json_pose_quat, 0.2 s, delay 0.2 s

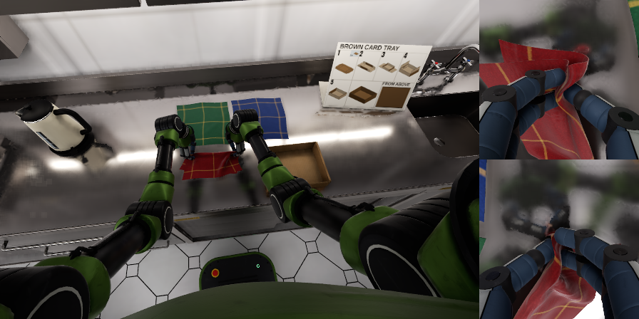R 603 -69 22, -25 1 -97, -85 -48 21, 0, tips 0 -9 147, 12 5 146, -12 5 146. L 612 136 25, -24 0 -97, 86 -45 -22, 0, tips 0 9 146, 12 -3 146, -12 -2 146. Base. Camera 99 -9 873, 48 -7 -88, -15 -99 0
{"right": {"position": [0.603, -0.069, 0.022], "rotation": [0.060, 0.854, -0.505, -0.109], "gripper": 0.000, "thumb": [0.000, -0.009, 0.147], "index": [0.012, 0.005, 0.146], "middle": [-0.012, 0.005, 0.146]}, "left": {"position": [0.612, 0.136, 0.025], "rotation": [0.066, -0.847, -0.518, 0.104], "gripper": 0.000, "thumb": [0.000, 0.009, 0.146], "index": [0.012, -0.003, 0.146], "middle": [-0.012, -0.002, 0.146]}, "base": [0.000, 0.000, 0.000]}

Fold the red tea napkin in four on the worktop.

{"right": {"position": [0.603, -0.069, 0.028], "gripper": 0.059, "thumb": [0.000, -0.041, 0.145], "index": [0.012, 0.040, 0.146], "middle": [-0.012, 0.041, 0.146]}, "left": {"position": [0.612, 0.137, 0.028], "rotation": [0.067, -0.846, -0.518, 0.103], "gripper": 0.057, "thumb": [0.000, 0.041, 0.146], "index": [0.012, -0.035, 0.147], "middle": [-0.012, -0.038, 0.147]}}
